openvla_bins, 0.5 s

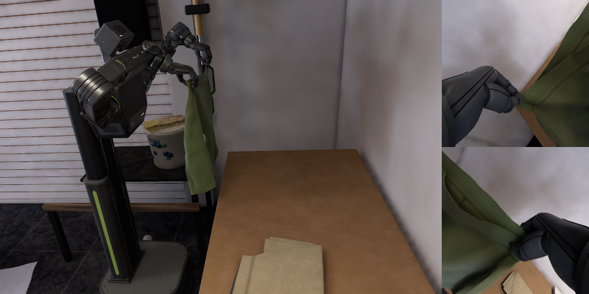R -115 -230 1309, 33 83 45, 93 -38 1, 0, tips 15 42 101, 18 53 105, 3 48 104, -10 46 102, -23 48 92. L -69 -390 1597, 31 90 30, -84 11 53, 0, tips 14 -41 102, 14 -48 106, 4 -41 103, -10 -39 102, -23 -41 92. Base. Camera 888, -8 -90 -43

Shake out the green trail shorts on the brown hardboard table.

131 163 145 128 128 128 0 128 128 128 128 128 128 128 128 128 128 128 128 128 128 128 131 164 145 128 128 128 0 128 128 128 128 128 128 128 128 128 128 128 128 128 128 128 128 128 128
